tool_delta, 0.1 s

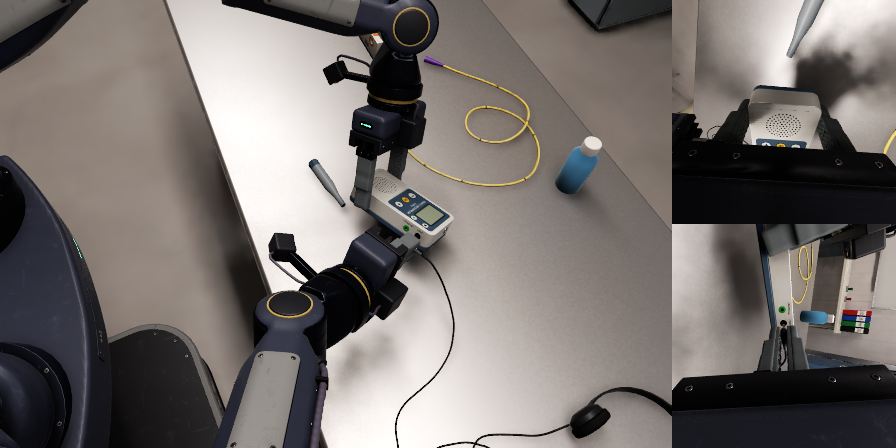R 95 599 337, 59 44 68, 29 -90 33, 6. L 68 628 445, -9 87 -48, 59 43 68, 70. Camera 688, 1 85 53, 100 -1 0

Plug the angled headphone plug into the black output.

R500500501500501500494 L500500499500500500490
